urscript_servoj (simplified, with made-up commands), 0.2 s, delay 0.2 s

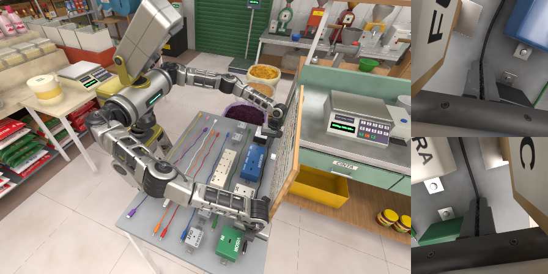R joints 86 21 -111 36 112 -72 -76, 615 -239 17, 3 10 -99, 100 -2 2, 3. L joints 80 26 -90 42 95 -77 -66, 606 243 15, 2 -14 -99, -99 -16 0, 3. Torso joints 417. Base. Camera 563 -545 747, -28 67 -69, 92 39 1
right: servoj([1.5094, 0.3612, -1.9294, 0.6346, 1.9467, -1.2520, -1.3331])
right: rq_move(248)
left: servoj([1.3934, 0.4456, -1.5703, 0.7266, 1.6500, -1.3415, -1.1556])
left: rq_move(248)
set_torso([0.417])
set_base([0.000, 0.000, 0.0000])

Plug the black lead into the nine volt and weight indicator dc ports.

right: servoj([1.5065, 0.3595, -1.9370, 0.6298, 1.9541, -1.2457, -1.3377])
right: rq_move(255)
left: servoj([1.3858, 0.4418, -1.5566, 0.7199, 1.6392, -1.3444, -1.1586])
left: rq_move(255)
set_torso([0.459])
